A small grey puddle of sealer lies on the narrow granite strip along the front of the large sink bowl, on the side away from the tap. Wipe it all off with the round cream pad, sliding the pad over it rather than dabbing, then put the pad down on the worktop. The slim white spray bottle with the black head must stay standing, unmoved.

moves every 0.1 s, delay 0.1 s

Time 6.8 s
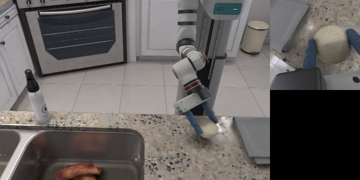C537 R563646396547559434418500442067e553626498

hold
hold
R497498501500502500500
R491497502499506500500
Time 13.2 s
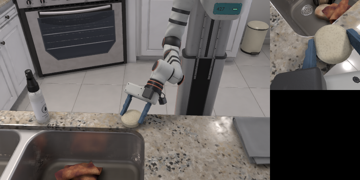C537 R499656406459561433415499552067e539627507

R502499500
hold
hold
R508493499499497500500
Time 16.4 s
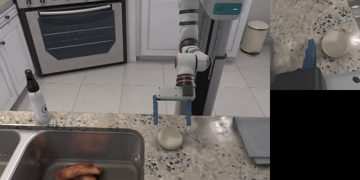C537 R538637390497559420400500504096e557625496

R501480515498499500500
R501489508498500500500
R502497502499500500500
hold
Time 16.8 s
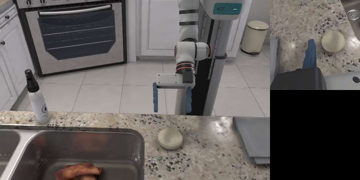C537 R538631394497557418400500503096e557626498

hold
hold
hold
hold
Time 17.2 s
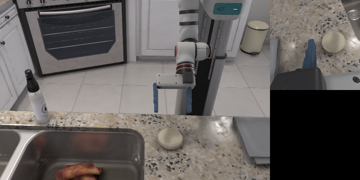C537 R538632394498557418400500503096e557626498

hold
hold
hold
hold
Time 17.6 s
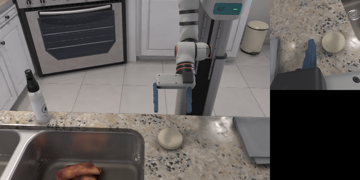C537 R538632394498557418400500503096e557626498

hold
hold
hold
hold
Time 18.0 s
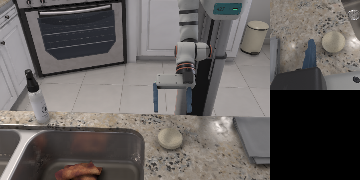C537 R538632394498557418400500503096e557626498

hold
hold
hold
hold
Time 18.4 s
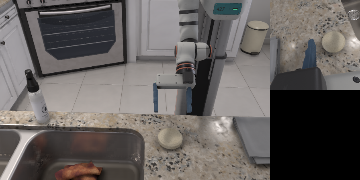C537 R538632394498557418400500503096e557626498

done
